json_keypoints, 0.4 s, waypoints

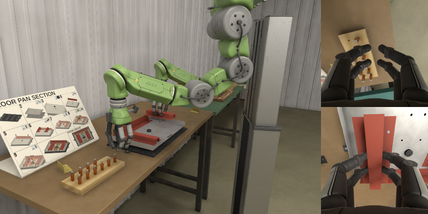R 374 -152 958, 2 -1 -100, 34 94 0, 23, tips 18 -19 146, 18 20 146, -18 20 146, -18 -19 146. L 464 342 970, 0 0 -100, -80 61 0, 14, tips 19 15 146, 18 -15 147, -18 -14 146, -18 14 146. Base. Camera 212 1151 1352, 12 -96 -27, -99 -13 2
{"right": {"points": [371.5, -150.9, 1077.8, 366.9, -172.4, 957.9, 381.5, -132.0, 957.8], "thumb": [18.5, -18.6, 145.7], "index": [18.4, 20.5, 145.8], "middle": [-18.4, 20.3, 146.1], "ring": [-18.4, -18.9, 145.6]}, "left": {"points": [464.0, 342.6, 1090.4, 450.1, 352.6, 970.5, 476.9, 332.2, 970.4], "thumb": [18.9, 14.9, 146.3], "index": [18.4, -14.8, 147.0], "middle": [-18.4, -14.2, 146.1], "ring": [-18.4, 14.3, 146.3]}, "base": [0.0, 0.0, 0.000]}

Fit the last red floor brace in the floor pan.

{"right": {"points": [356.8, -141.2, 1043.0, 354.3, -155.0, 923.0, 363.7, -128.3, 923.0], "thumb": [18.9, 8.9, 131.0], "index": [19.4, -20.4, 121.0], "middle": [-17.4, -21.7, 121.1], "ring": [-17.4, 21.2, 122.6]}, "left": {"points": [464.3, 342.3, 1090.3, 450.5, 352.4, 970.3, 477.3, 332.0, 970.3], "thumb": [18.9, 15.0, 146.3], "index": [18.4, -14.5, 146.9], "middle": [-18.4, -14.3, 146.1], "ring": [-18.4, 14.3, 146.2]}, "base": [-0.1, 0.2, 0.000]}
